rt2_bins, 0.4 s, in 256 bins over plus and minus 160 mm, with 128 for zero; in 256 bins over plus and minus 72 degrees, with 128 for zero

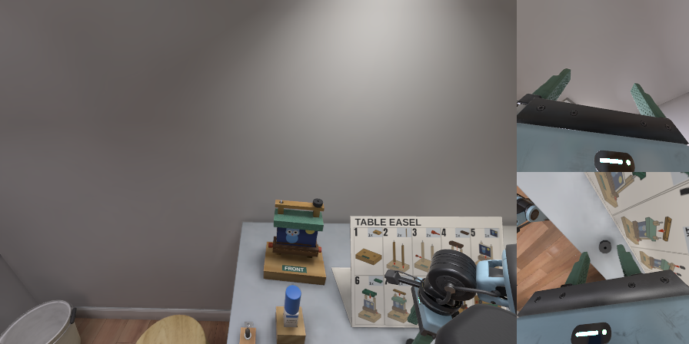R 225 -500 73, 0 0 -100, 68 -73 0, 50. L 579 284 777, 93 -37 -3, 26 70 -66, 110. Base. Camera 119 -38 655, 81 -36 -46, -41 -91 0

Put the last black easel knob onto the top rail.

0 124 124 121 129 128 133 138 128 128 128 128 128 128 0 128 128 128
